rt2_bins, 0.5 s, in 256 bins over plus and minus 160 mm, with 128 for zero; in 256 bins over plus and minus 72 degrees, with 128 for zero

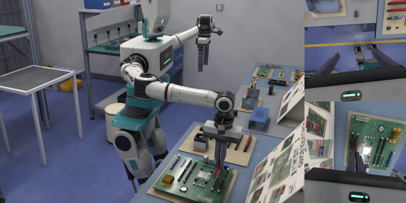R 526 -509 86, -1 0 -100, -100 9 1, 5. L 308 162 259, 0 0 -100, 0 -100 0, 128. Base. Camera 643 -1477 756, -34 85 -40, 93 36 -2

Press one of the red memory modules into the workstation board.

0 127 123 112 128 128 128 255 128 128 128 128 128 128 0 128 128 128
